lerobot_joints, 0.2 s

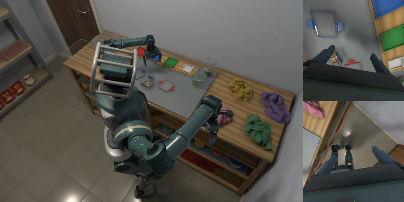R joints -16 134 34 104 -47 90 -146, 384 -288 369, 0 0 -100, 0 -100 0, 110. L joints 89 101 -91 106 -90 87 -80, 314 529 133, 0 0 -100, 100 8 0, 110. Torso joints 420. Base. Camera 85 -739 1254, 9 62 -78, 97 -24 -9
{"right_j1.pos": -16.0, "right_j2.pos": 134.0, "right_j3.pos": 34.4, "right_j4.pos": 104.4, "right_j5.pos": -46.6, "right_j6.pos": 89.6, "right_j7.pos": -146.0, "right_grip.pos": 100, "left_j1.pos": 88.7, "left_j2.pos": 100.5, "left_j3.pos": -91.4, "left_j4.pos": 106.0, "left_j5.pos": -90.5, "left_j6.pos": 87.3, "left_j7.pos": -79.7, "left_grip.pos": 100, "t1.pos": 419.9, "forward.pos": 0.0, "left.pos": 0.0, "turn_left.pos": 0.0}

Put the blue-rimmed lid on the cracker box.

{"right_j1.pos": -16.0, "right_j2.pos": 133.8, "right_j3.pos": 34.3, "right_j4.pos": 104.5, "right_j5.pos": -46.7, "right_j6.pos": 89.5, "right_j7.pos": -146.1, "right_grip.pos": 100, "left_j1.pos": 88.7, "left_j2.pos": 100.4, "left_j3.pos": -91.3, "left_j4.pos": 106.1, "left_j5.pos": -90.5, "left_j6.pos": 87.4, "left_j7.pos": -79.5, "left_grip.pos": 100, "t1.pos": 419.9, "forward.pos": -23.9, "left.pos": 10.2, "turn_left.pos": 5.5}
